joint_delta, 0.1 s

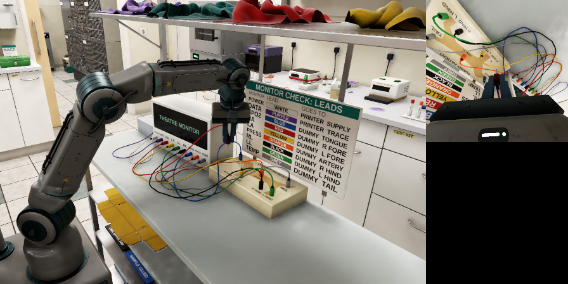R joints 44 25 36 71 0 83 113, 587 -130 1049, 14 23 -96, -83 56 1, 12. Torso joints 353. Base. Camera -21 -827 1437, 56 72 -40, 79 -61 1

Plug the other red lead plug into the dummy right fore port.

R504516504502537455511488 B500500500
